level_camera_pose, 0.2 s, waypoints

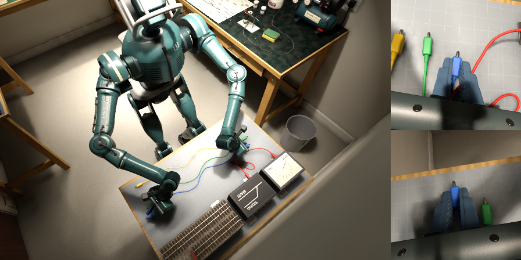R -217 1025 201, -49 75 -44, -66 1 75, 12. L 221 1026 524, 58 76 31, 48 -1 -88, 12. Base. Camera 1057, -2 86 52, 100 3 0
R446756300451575456434501575012 L555756381558576531548499412012 B500500500

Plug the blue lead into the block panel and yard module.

R448753300458575450424501565000 L554753379561576523536499407000
